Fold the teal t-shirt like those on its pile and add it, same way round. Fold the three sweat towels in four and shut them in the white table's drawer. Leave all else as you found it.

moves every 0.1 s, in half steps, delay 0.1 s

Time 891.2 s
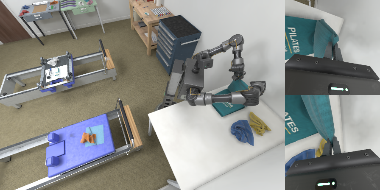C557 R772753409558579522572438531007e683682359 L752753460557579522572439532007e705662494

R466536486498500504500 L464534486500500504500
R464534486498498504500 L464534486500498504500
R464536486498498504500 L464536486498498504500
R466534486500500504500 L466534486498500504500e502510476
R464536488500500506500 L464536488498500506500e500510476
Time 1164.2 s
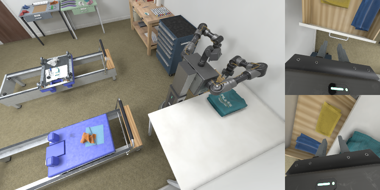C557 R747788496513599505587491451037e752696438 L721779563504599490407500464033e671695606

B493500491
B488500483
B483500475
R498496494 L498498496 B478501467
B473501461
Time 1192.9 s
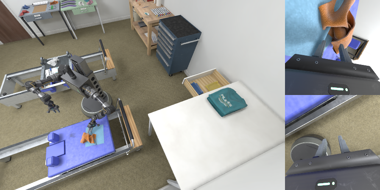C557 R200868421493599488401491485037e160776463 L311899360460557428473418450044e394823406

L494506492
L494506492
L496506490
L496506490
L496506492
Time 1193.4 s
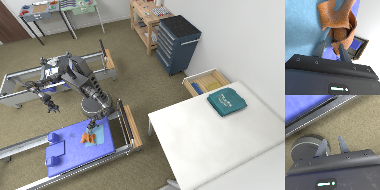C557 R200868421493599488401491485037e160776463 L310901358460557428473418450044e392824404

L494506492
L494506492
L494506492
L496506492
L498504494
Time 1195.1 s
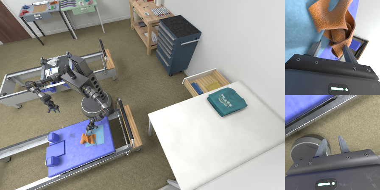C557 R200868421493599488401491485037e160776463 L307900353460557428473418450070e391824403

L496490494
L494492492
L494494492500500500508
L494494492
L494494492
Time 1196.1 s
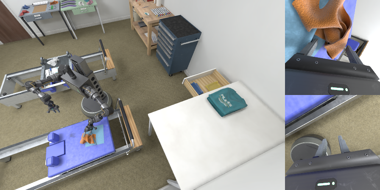C557 R200868421493599488401491485037e160776463 L305898349460557428473418450092e389823401

hold
hold
L500498500500500500496
L500498498
L498496494500500500483
L496492492
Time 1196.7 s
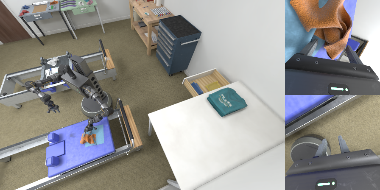C557 R200868421493599488401491485037e160776463 L304899348460557428473418450088e389823401

L496490490500500500490
L496490490500500500490
L496492494500500500496
L498496498
hold
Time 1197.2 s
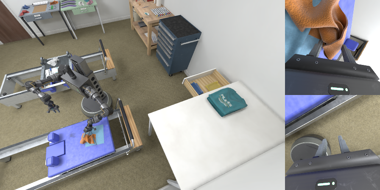C557 R200868421493599488401491485037e160776463 L304897346460557428473418450061e389823400

hold
L498498496500500500490
L496496494500500500490
L496494494500500500490
L496494496500500500490
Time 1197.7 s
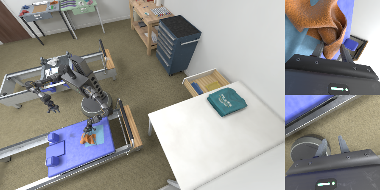C557 R200868421493599488401491485037e160776463 L303896345460557428473418450051e388822400

L496494496500500500490
L498496496500500500490
L500500498500500500490
L500500500500500500490
L500500500500500500490
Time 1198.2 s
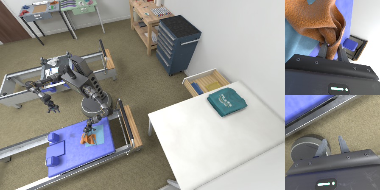C557 R200868421493599488401491485037e160776463 L303895344460557428473418450029e388822400

L500500500500500500490
L500500500500500500490
hold
hold
L500500502500500500492
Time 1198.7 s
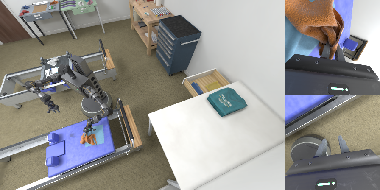C557 R200868421493599488401491485037e160776463 L303895344460557428473418450017e388822400

L500500502500500500492
L500502502500500500492
L500500500500500500492e496496496
L500500500500500500492
hold
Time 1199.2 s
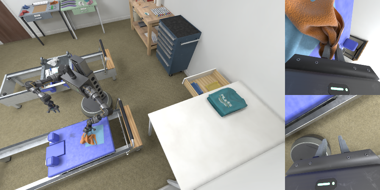C557 R200868421493599488401491485037e160776463 L303895345460557428473418450014e388822399

hold
hold
L498496498500500500512
L496492496500500500516
L498490498
L500492502
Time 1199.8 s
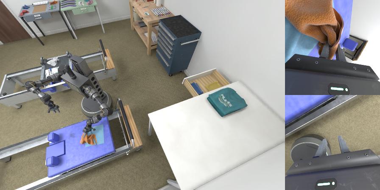C557 R200868421493599488401491485037e160776463 L302894344460557428473418450028e388821399

L504494504
L504496508
L506498510
L506498510
L504498508
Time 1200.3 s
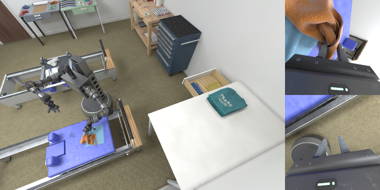C557 R200868421493599488401491485037e160776463 L303893346460557428473418450030e389821400

hold
hold
hold
L500496500500500500497
L500490498500500500494
L500484498
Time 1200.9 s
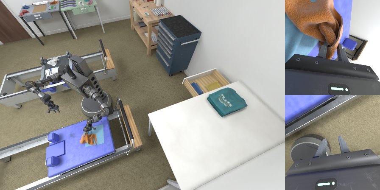C557 R200868421493599488401491485037e160776463 L304893347460557428473418450030e390821401

L500482500500500500497
L500482502
L500484502
hold
hold
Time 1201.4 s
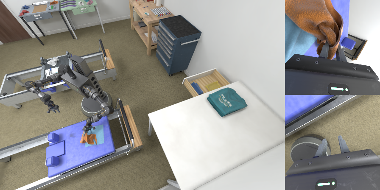C557 R200868421493599488401491485037e160776463 L304889347460557428473418450023e391819402

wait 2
L500498500500500500489
hold
L500500500
L500502500
L500502500500500500492
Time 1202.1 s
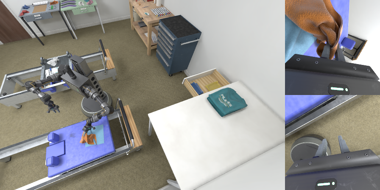C557 R200868421493599488401491485037e160776463 L304889347460557428473418450016e391819402

L500500500500500500492
L500500500500500500492
L500500500500500500492
L500500500500500500493
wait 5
R500498500 L500498500
R500490500e502490500 L500490500e498490498
R500476500e502476500 L500478500e498476498
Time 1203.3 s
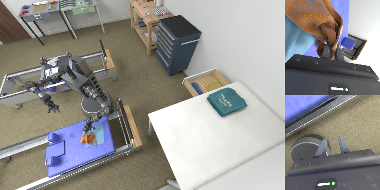C557 R200868421493599488401491485037e160776463 L304889346460557428473418450014e391819402

R500462502e500462500 L498462500e498462498
R500452502e500454500 L500450500e500454500
R500442500e500446502 L500442500e504448504
R500444500e502448502 L500442500e504450502
R500452500e500454502 L500450502e500454500
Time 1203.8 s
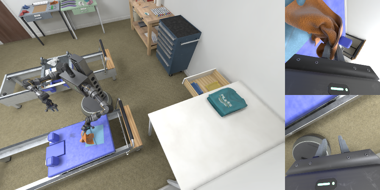C557 R200858421493599488401491485037e160766464 L304879346460557428473418450014e391809402

R500464500e500462498 L500462500e498460498
R500462500e500460498 L500462500e498460498
R500458500e500456500 L500458500e498456500
R500456502e500456500 L500454500e500456500
R500456502e500456500 L500456500e500456500
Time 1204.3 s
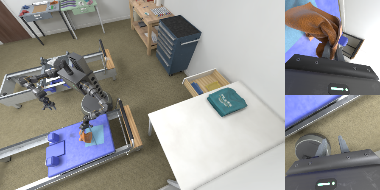C557 R200846421493599488401491485037e160755464 L304867346460557428473418450014e391798402

R500462500e500462498 L500464500e498460498
R500474500e500470496 L500474500e496466496
L500488502
hold
hold
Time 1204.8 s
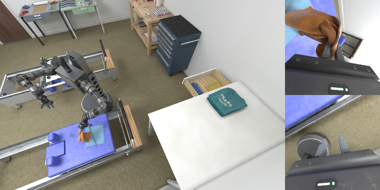C557 R200838421493599488401491485037e160746463 L304859346460557428473418450014e391788402

hold
L500498500
hold
hold
R500496500 L500498500
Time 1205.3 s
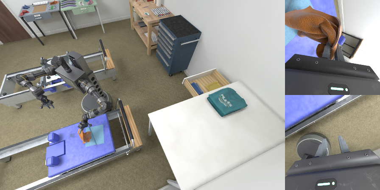C557 R200838421493599488401491485037e160746463 L304859346460557428473418450014e391789402

R500490500e500492500 L500490500e500492500
R500480500e500480500 L500480500e500480500
R500470500e500470500 L500468502e500468500
R500460500e500460500 L500458502e502462500
R500450502e500454502 L500448500e502456502
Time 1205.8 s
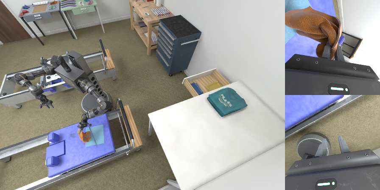C557 R200834421493599488401491485037e160743463 L304855346460557428473418450014e391785402

R500446502e500450502 L500448500e502454502
R500450502e500452502 L500450500e502454500
R500458500e500458500 L500456500e500456500
R500460500e500460500 L500458500e500458500
R498462500e500462500 L500462502e500460500
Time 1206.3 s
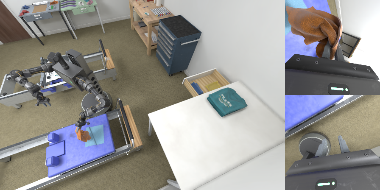C557 R200822421493599488401491485037e160730464 L304842346460557428473418450014e392773402

R500460500e500460500 L500462500e500462500
R500460500e500460500 L500458500e500460500
R500460500e500460500 L500460500e500460500
R500460500e500460500 L500460500e500460500
R500462500e500462498 L500462502e498462498
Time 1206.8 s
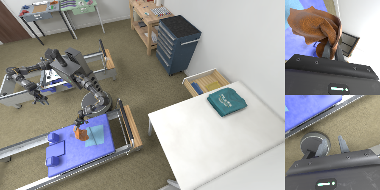C557 R200811421493599488401491485037e160720464 L304832346460557428473418450014e392763403

R500460500e500460498 L500460502e498458498
R500456502e500456500 L500456500e500456500
R500456502e500456500 L500456500e500456500
R500456500e500456500 L500456500e500456500
R500458500e500458500 L500456500e500458500
